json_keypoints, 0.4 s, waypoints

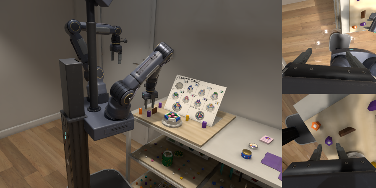R 395 -25 98, 0 -1 -100, 99 -14 0, 45. L 270 269 400, 0 0 -100, 0 -100 0, 110. Base. Camera -514 -1208 776, 53 76 -36, 83 -56 4
{"right": {"points": [395.1, -23.7, 218.4, 362.5, -20.4, 98.4, 427.3, -29.6, 98.4]}, "left": {"points": [269.7, 268.5, 519.6, 269.9, 203.7, 399.5, 269.9, 333.7, 399.7]}, "base": [0.0, 0.0, 0.000]}

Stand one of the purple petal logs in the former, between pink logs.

{"right": {"points": [394.7, -24.6, 189.0, 361.8, -19.6, 69.2, 426.7, -28.3, 68.9]}, "left": {"points": [269.5, 268.1, 519.6, 269.9, 203.5, 399.5, 269.9, 333.5, 399.8]}}
